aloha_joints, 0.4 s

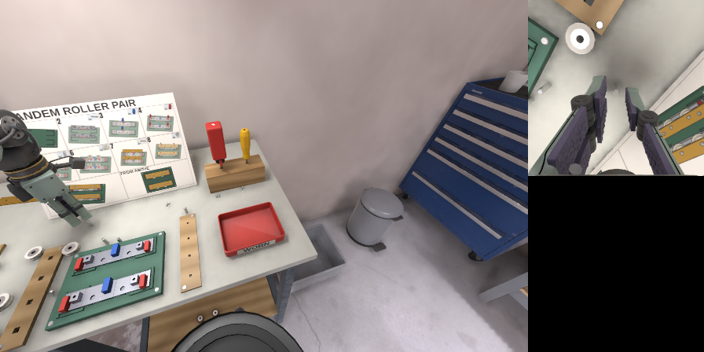R joints -78 109 91 80 -109 -93 -128, 688 347 61, -1 0 -100, 81 59 -1, 20. Torso joints 601. Base. Head -18 43. Camera 235 -26 486, 70 -23 -68, -31 -95 0
[-1.366, 1.897, 1.593, 1.401, -1.896, -1.616, -2.233, 0.17, 0.601, 0.000, 0.000, 0.000, -0.313, 0.742]

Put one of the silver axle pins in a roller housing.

[-1.373, 1.894, 1.592, 1.413, -1.888, -1.602, -2.238, 0.17, 0.601, 0.000, 0.000, 0.000, -0.313, 0.742]
